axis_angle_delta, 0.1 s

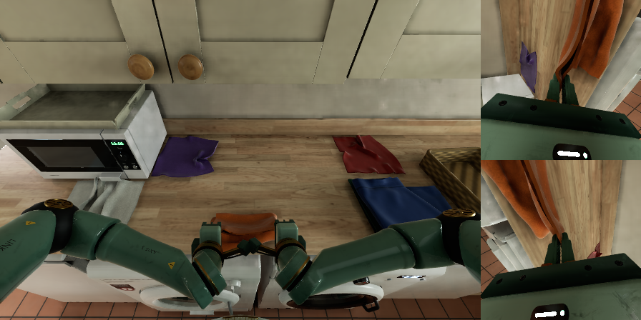R 364 -110 1027, 76 0 -65, 65 1 76, 5. L 358 72 1025, 76 1 -65, -65 -1 -76, 7. Base. Head 0 46. Camera 99 0 1585, 70 0 -72, 0 -100 0

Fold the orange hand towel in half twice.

right position: 1.4 0.0 3.5; rotation: 0.01 1.00 0.01 2.8; gripper: 0.0
left position: 1.6 0.0 3.6; rotation: 0.01 1.00 0.00 2.5; gripper: 0.7
base: 0.0 0.0 0.0
